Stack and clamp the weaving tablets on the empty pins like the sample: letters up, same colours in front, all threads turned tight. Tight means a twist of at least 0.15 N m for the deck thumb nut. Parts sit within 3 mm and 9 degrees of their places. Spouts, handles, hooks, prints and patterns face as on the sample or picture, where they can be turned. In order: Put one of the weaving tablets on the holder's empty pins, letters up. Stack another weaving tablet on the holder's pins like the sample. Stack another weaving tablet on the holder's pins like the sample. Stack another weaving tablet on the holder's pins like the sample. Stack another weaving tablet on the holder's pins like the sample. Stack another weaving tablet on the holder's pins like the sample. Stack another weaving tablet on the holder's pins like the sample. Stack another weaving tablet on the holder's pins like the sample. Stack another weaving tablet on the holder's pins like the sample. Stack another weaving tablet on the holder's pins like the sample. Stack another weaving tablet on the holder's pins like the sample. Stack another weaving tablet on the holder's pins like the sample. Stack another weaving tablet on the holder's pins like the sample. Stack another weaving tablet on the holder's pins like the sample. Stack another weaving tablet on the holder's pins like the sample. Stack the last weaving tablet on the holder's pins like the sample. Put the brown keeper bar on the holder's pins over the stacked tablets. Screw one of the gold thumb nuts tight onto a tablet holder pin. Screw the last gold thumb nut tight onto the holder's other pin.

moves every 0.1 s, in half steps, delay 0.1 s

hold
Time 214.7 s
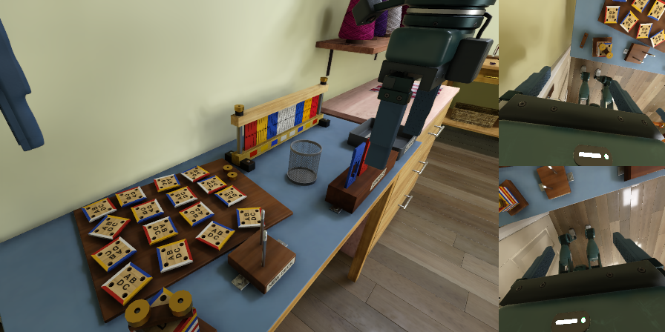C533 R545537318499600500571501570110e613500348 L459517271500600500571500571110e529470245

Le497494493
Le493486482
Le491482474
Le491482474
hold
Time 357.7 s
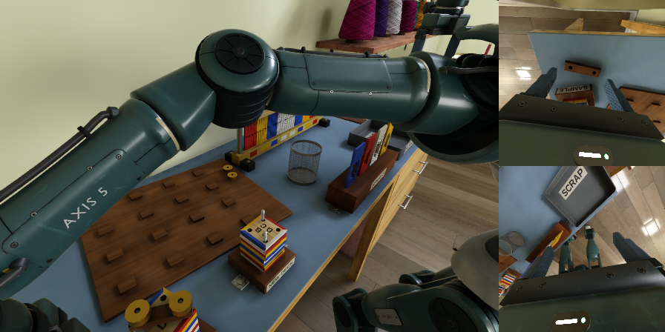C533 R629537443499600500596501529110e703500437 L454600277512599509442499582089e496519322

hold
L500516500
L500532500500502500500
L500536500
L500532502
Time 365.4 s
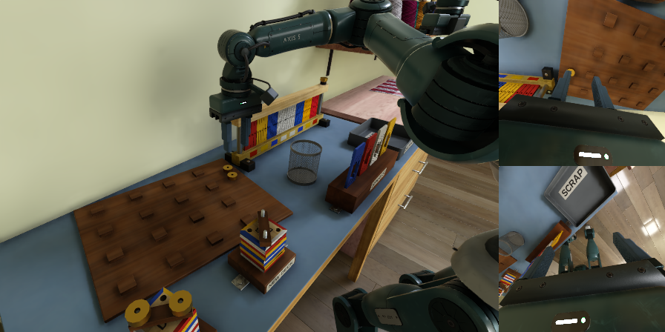C533 R629537443499600500596501529110e703500437 L493574388499600502429501429040e565509409

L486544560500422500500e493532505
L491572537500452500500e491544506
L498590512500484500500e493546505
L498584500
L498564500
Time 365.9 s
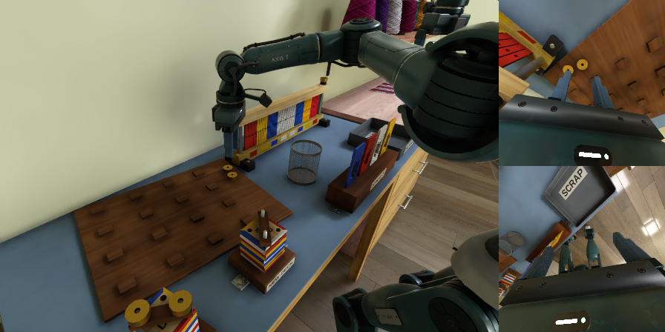C533 R629537443499600500596501529110e703500437 L490588401500600500478500403040e563520411

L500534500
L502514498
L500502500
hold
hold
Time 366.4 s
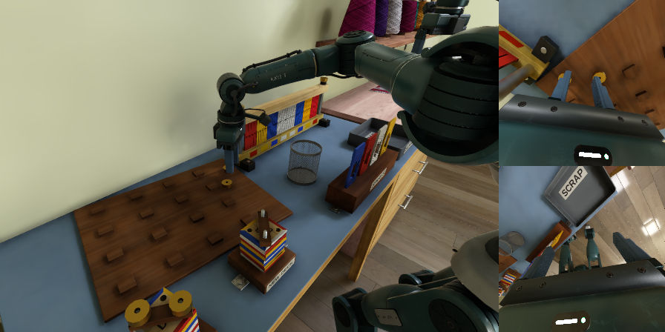C533 R629537443499600500596501529110e703501437 L490598401500600501478501403040e562525411

hold
hold
L500476500
L500450500
L502428500
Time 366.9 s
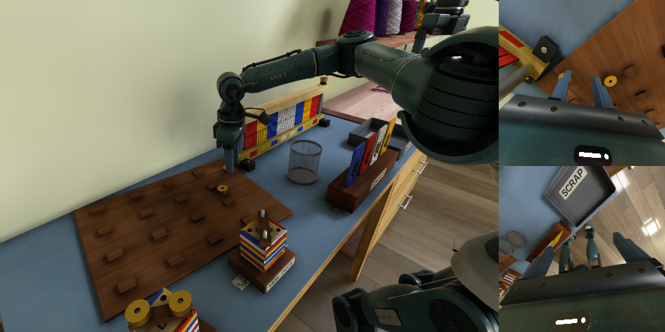C533 R629537443499600500596501529110e703501437 L490596401500600501478501403040e562524411

L500416498
L498422491e499458496
L495444483e495464495
L489502471500498500500
L485556460500496500500
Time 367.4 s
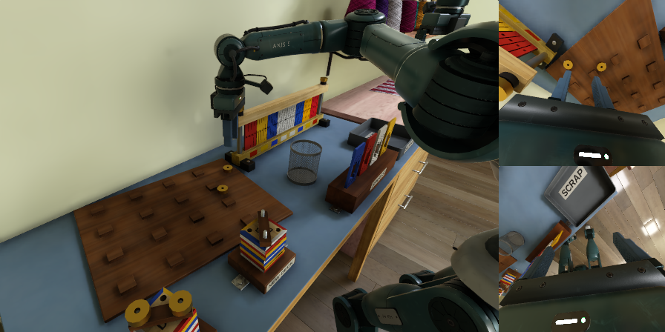C533 R629537443499600500596501529110e703500437 L490576399500600501478501403040e564513410

L482578456500496500500
L482576458500496500500
L487564463
L491548472500498500500e475518495
L495526485e488508498
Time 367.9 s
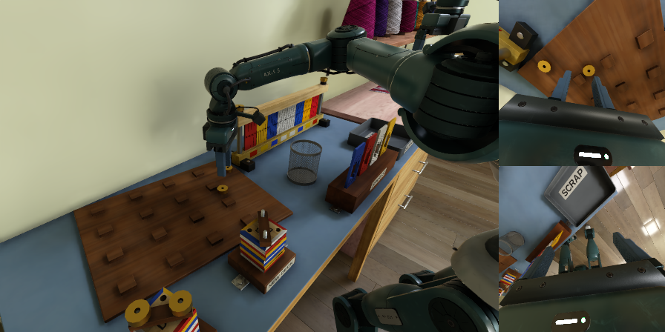C533 R629537443499600500596501529110e703500437 L486594388500600501481501402040e555523410

L499510496e496504499
hold
L500500500
L500500500
hold
L500502500
L499510496
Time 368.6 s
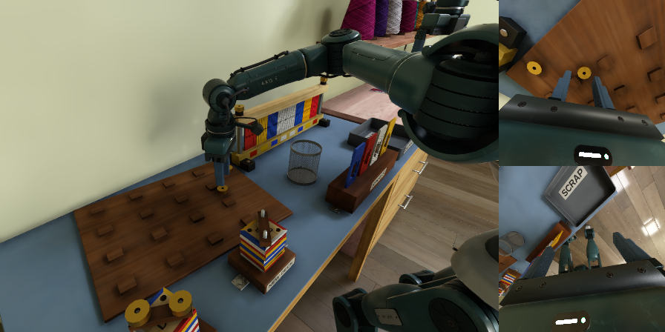C533 R629537443499600500596501529110e703500437 L485597386500600501482501402040e554524409

L498518491
L497520493
L498520498
L500526500
L500528500
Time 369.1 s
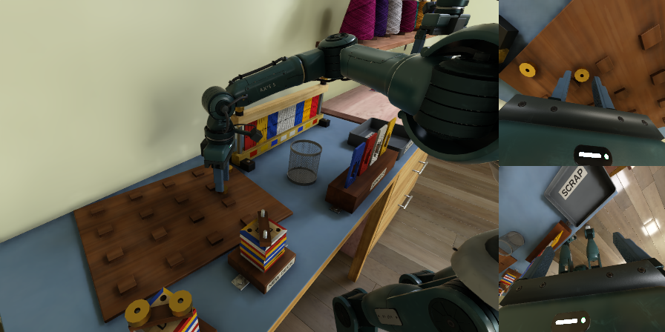C533 R629537443499600500596501529110e703500437 L484602385500600501482501402040e552526409

L500522500
L500512500
hold
hold
hold
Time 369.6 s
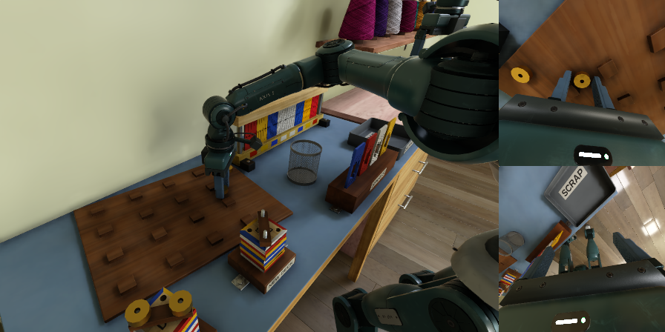C533 R629537443499600500596501529110e703500437 L484607385500600501482501402040e552529409

L500500500500500500474
hold
hold
hold
hold
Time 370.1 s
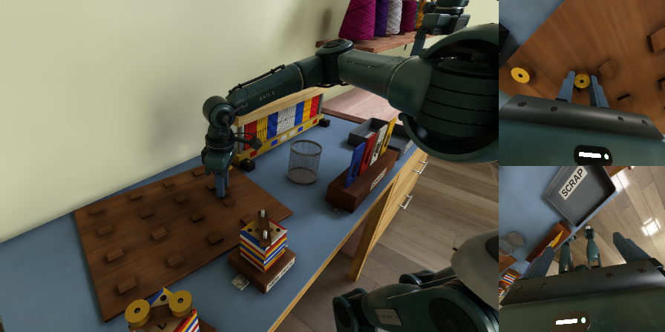C533 R629537443499600500596501529110e703500437 L484607385500600501482501402026e552529409

hold
L500486498
L501464496500498500500
L507448483500490500500
L518444461500480500500
L525446444500470500500
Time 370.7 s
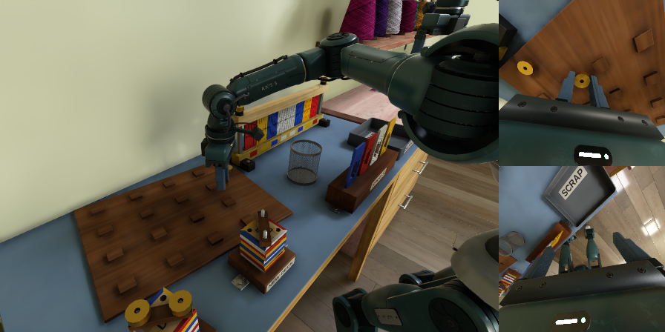C533 R629537443499600500596501529110e703500437 L485598382499600501487501401026e553526409

L529448434500466500500e502464498
L532448431500464498500e495460495
L530448431498464498500
L530450431498464500500
L530450431500464500500
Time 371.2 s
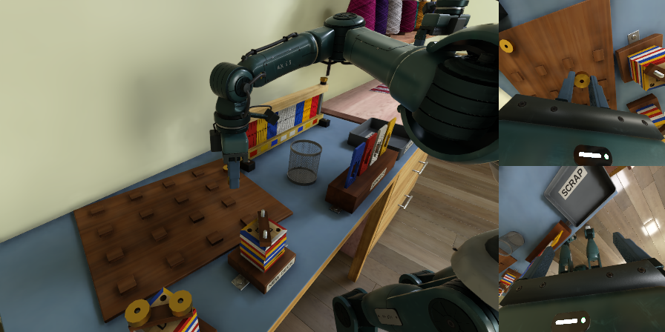C533 R629537443499600500596501529110e703500437 L494584364500600501520501402026e552516408

L530458433500466500500
L530468433500464498500
L530480431498464498500
L530490431498464500500e463488482
L532496431500464500500
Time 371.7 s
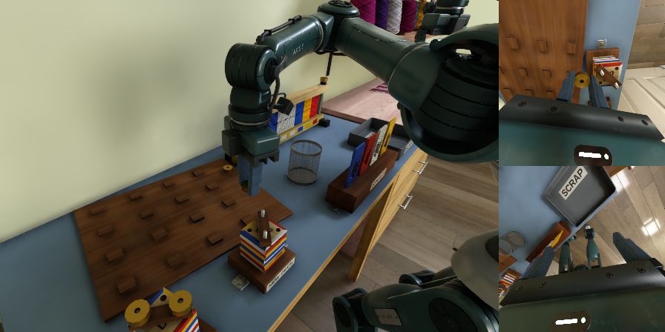C533 R629537443499600500596501529110e703500437 L502575345500600501552501414026e546510405

L530498431500466500500
L527500438498468500500
L522500451498474500500
L515498466500482500500
L507498483500492500500
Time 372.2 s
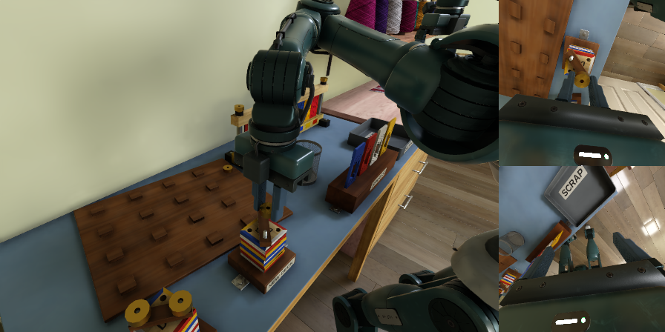C533 R629537443499600500596501529110e703500437 L509575329499600501574501433026e534509399

hold
hold
hold
L493508493
L489516485
L490516490
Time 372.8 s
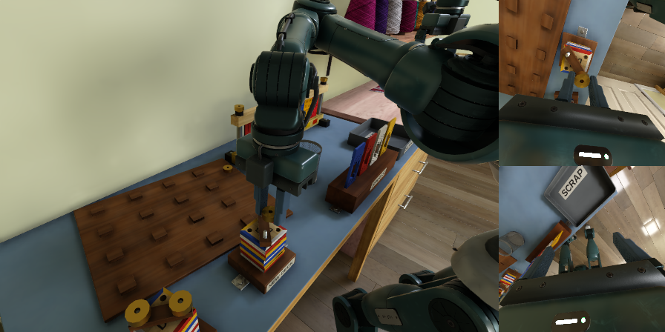C533 R629537443499600500596501529110e703500437 L509575327499600501576501435026e531509397

L495514495
L498512498
L500512500
L500512500
L500512500
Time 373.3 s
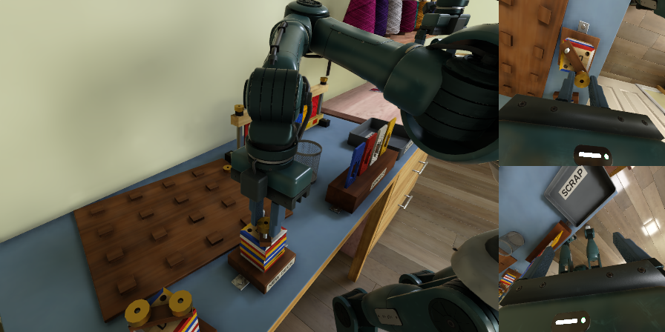C533 R629537443499600500596501529110e703500437 L508579325499600501576501434026e528511396

L500512500
L500512500
L500508500
hold
hold
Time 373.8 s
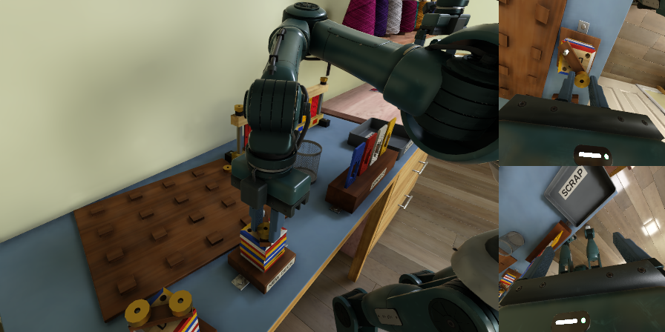C533 R629537443499600500596501529110e703500437 L508582325499600501576501434026e527512396

L500502500500546500500
L500502500500594500500
L500504500500612500500
L500504500500612500500
L500504500500614500500
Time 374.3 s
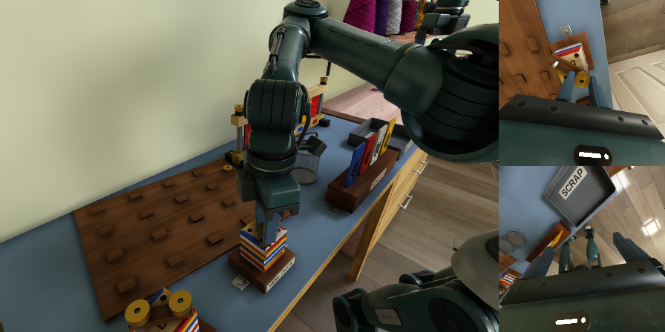C533 R629537443499600500596501529110e703500437 L508582325499600501520501402026e527511395

L500504500500614500500
L500504500500612500500
L500504500500614500500
L500504500500614500500e500484498
L500504500500612500500
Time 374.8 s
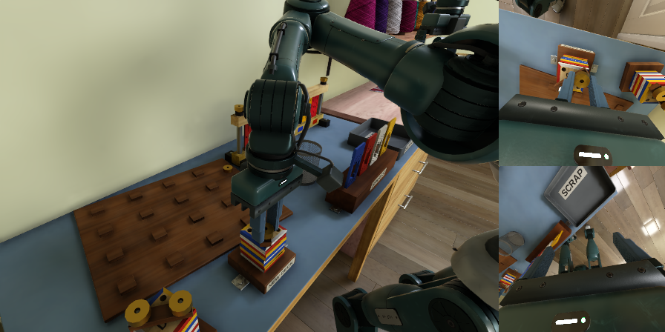C533 R629537443499600500596501529110e703500437 L508582325499600501424500435026e527508395

L500504500500612500500
L500504500498614500500
L500504500500614500500
L500504500500612500500
L500504500500612500500
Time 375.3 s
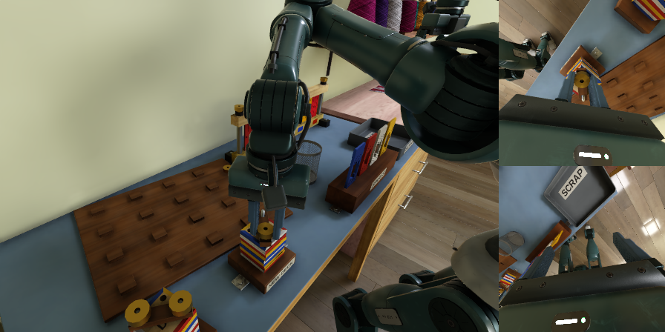C533 R629537443499600500596501529110e703500437 L508582325499600501406499535026e528505393

L500504500500614500500
L500504500500614500500
L500504500500612500500e500480492
L500504500498610500500
L500504500498612500500
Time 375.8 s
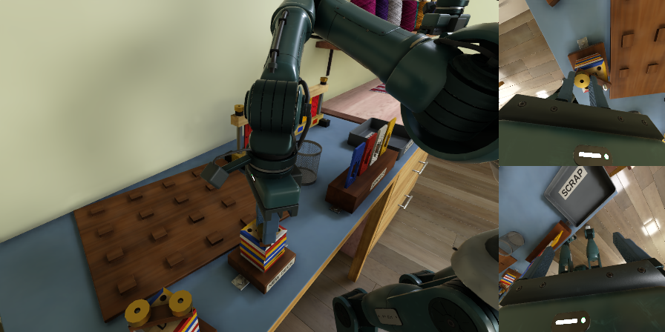C533 R629537443499600500596501529110e703500437 L508582325499600501485499599026e528500392

L500504500500614500500
L500504500500612500500
L500504500498614500500
L500504500498612500500
L500504500500614500500
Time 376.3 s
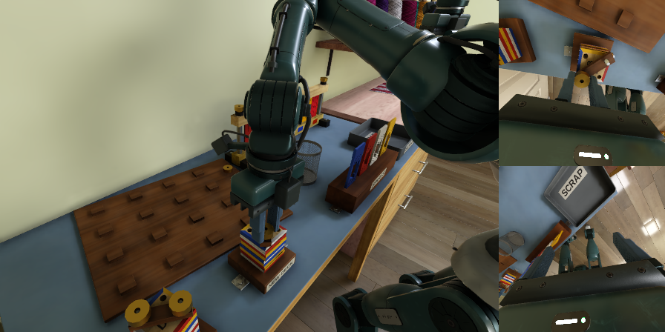C533 R629537443499600500596501529110e703500437 L508582325499600501579500562026e528496390

L500504500500606500500
L500504500500566500500
hold
hold
hold
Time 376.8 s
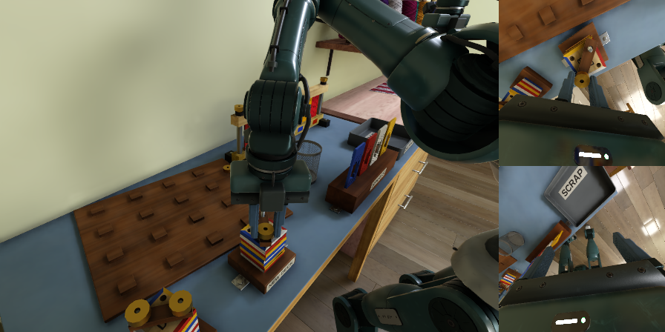C533 R629537443499600500596501529110e703500437 L508582325499600501600501505026e528493388

L500504500500502500510
hold
hold
hold
L500498500500474500500
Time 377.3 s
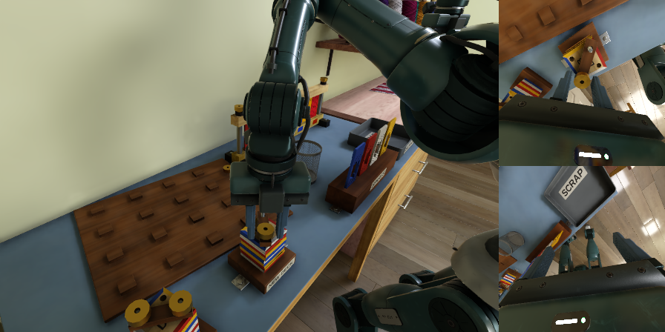C533 R629537443499600500596501529110e703500437 L508583325499600501600501504036e528493388

L500498500500428500500
L500500500500398500500e500514508
L500500500500390500500
L500500500500388500500
L500500502500386500500
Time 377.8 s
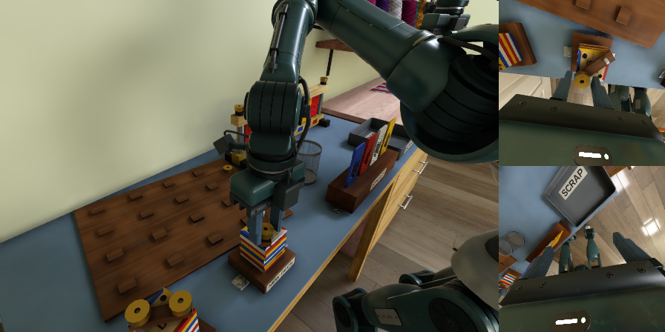C533 R629537443499600500596501529110e703500437 L508582325499600501568500574036e528496390

L498500502500386500500
L500500500500386500500
L500500498500388500500
L500500500500388500500e498508502
L500500500500388500500
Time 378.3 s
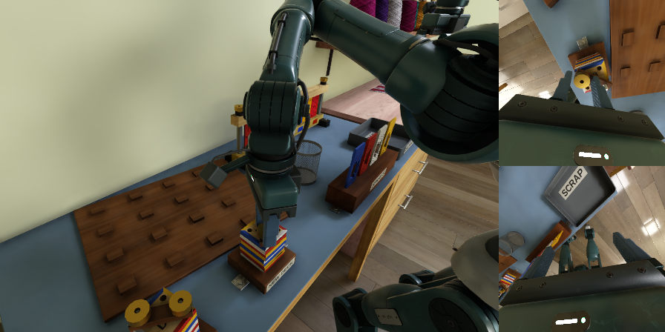C533 R629537443499600500596501529110e703500437 L508582325500600500467499594036e528501392

L500500500500388502500
L500500500500388502500
L500500500502388500500
L500500500502388500500
L500500500500386500500
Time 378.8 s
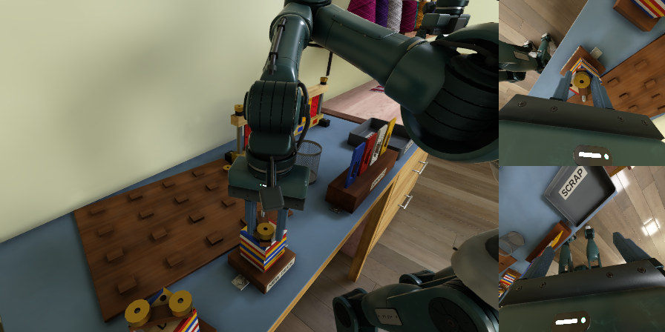C533 R629537443499600500596501529110e703500437 L508582325499600501401499517036e527505393

L500500500500386500500
L500500500500388500500
L500500500500386500500
L500500500500388500500
L500500500500388500500
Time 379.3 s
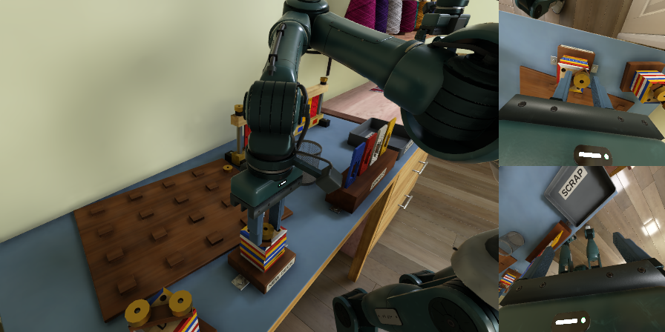C533 R629537443499600500596501529110e703500437 L508582325500600501438500421036e527508395

L500500500500386500500
L500500500500386500500e501506504
L500502500500386500500
L500502500500410500500
L500500500500446500500
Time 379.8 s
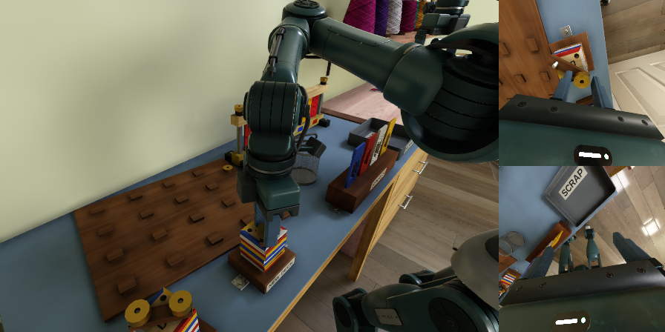C533 R629537443499600500596501529110e703500437 L508583325499600501538501408036e527511395

L500500500500474500480
hold
L500500500
hold
L500500500500524500500
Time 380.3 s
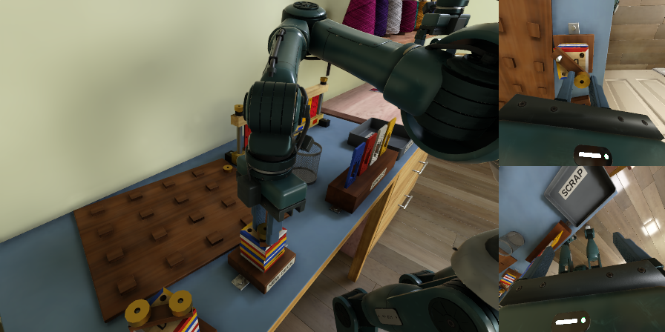C533 R629537443499600500596501529110e703500437 L508583325499600501554501416028e527511395

L500500500500568500500
L500500500500596500500
L500500500500604500500
L500500500500606500500
L500500500500608500500
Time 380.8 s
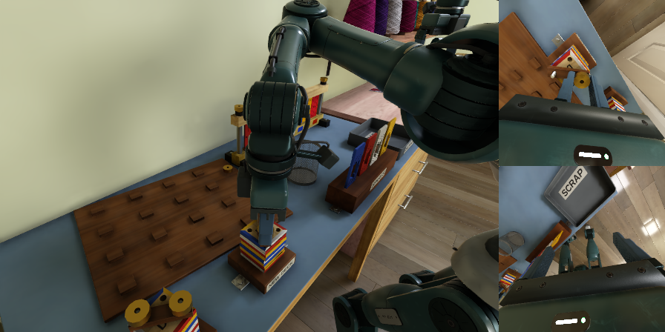C533 R629537443499600500596501529110e703500437 L508583325500600501483501401028e527510395

L500500500500606500500
L500500500500606500500e501484496
L500500500500608500500
L500500500500608500500
L500500500500608500500
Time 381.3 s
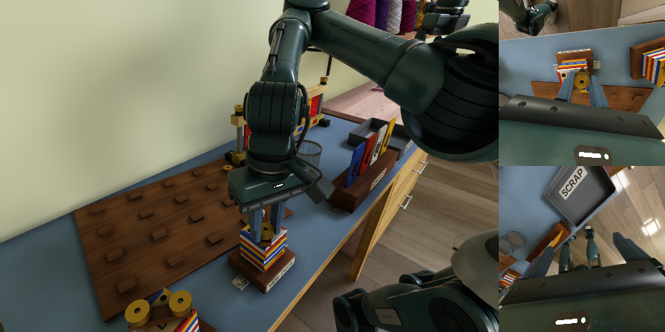C533 R629537443499600500596501529110e703500437 L508583325500600501408500462028e527507394

L500500500500606500500
L500500500500606500500
L500500500500606500500
L500500500500606500500
L500500500500606500500
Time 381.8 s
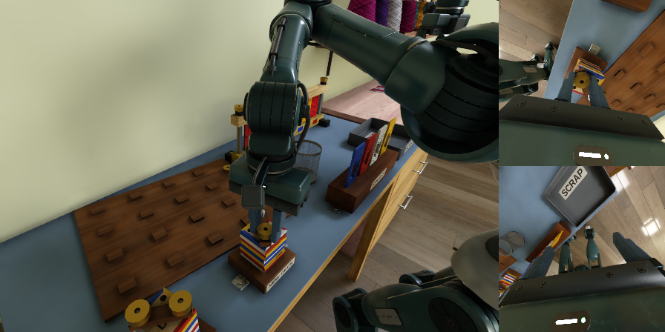C533 R629537443499600500596501529110e703500437 L508583325499600501419499559028e527504393

L500500500500606500500
L500500500500606500500
L500500500500608500500
L500500500500606500500
L500500500500608500500
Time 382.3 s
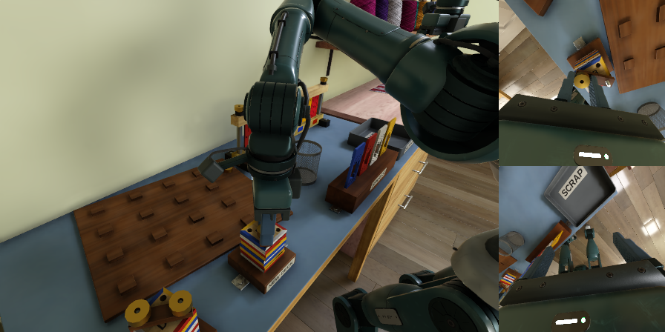C533 R629537443499600500596501529110e703500437 L508583325499600501507499600028e528501392

L500500500500608500500
L500500500500606500500e502478490
L500500500500606500500
L500500500500608500500
L500500500500606500500
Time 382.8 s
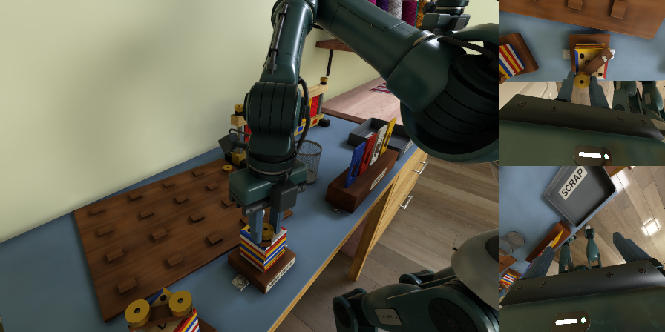C533 R629537443499600500596501529110e703500437 L508583325499600501589500547028e528496389

L500500500500582500500
L500500500500540500500
hold
hold
L500500500500500500510
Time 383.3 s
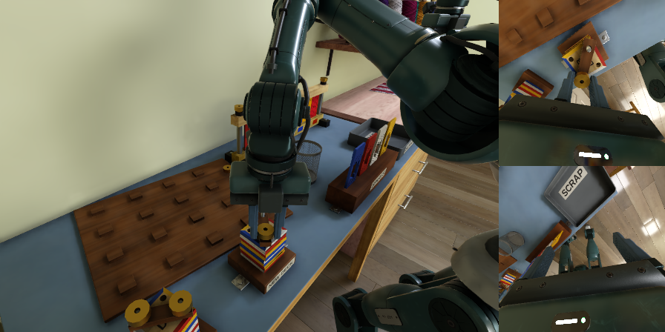C533 R629537443499600500596501529110e703500437 L508583325499600501600501501028e528493388

L500500500500500500509
hold
hold
L500500500500492500500
L500498500500452500500
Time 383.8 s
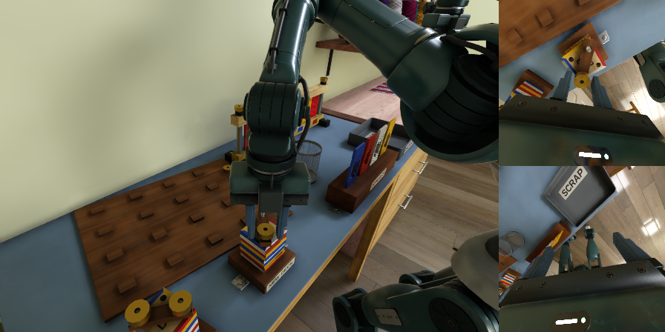C533 R629537443499600500596501529110e703500437 L508583325499600501600501501037e528493388

L500496500500408500500
L500498500500388500500
L500500500500386500500
L500500500500386500500
L500500500500386500500
